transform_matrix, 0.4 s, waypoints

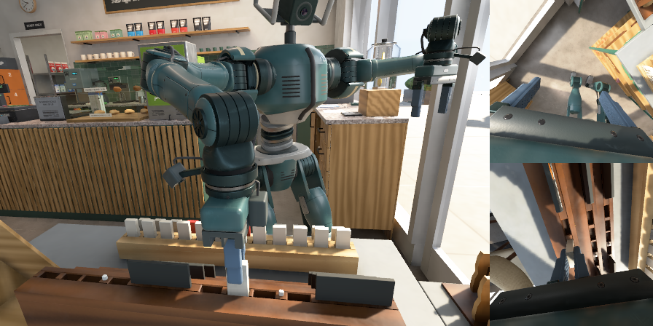R 554 -440 163, 1 0 -100, -83 56 -1, 11. L 373 238 307, 0 0 -100, 0 -100 0, 110. Base. Camera 839 -545 414, -87 38 -30, 42 91 -5
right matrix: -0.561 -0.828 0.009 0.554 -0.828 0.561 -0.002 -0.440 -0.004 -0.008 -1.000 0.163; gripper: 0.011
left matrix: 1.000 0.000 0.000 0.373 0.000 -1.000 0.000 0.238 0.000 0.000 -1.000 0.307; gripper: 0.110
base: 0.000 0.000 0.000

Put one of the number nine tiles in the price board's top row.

right matrix: -0.559 -0.829 0.002 0.554 -0.829 0.559 0.006 -0.441 -0.006 0.002 -1.000 0.153; gripper: 0.000
left matrix: 1.000 0.000 0.000 0.374 0.000 -1.000 0.000 0.238 0.000 0.000 -1.000 0.307
base: -0.001 0.000 0.000
